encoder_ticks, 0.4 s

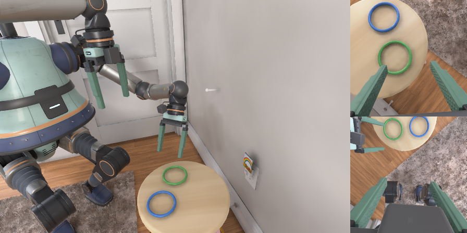R joints 119 2 -99 78 -60 89 -107, 409 43 779, 0 0 -100, 0 -100 0, 80. L joints 39 30 -30 85 -113 93 -63, 493 163 534, 3 -47 -88, -100 1 -4, 80. Torso joints 31. Camera 816 -277 960, -48 74 -46, 85 51 -7
3405,2076,923,2935,1366,3066,832,80,2491,2385,1711,3014,763,3108,1332,80,31

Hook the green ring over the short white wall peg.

3405,2076,924,2935,1366,3065,832,80,2521,2318,1664,2982,717,3103,1387,80,31
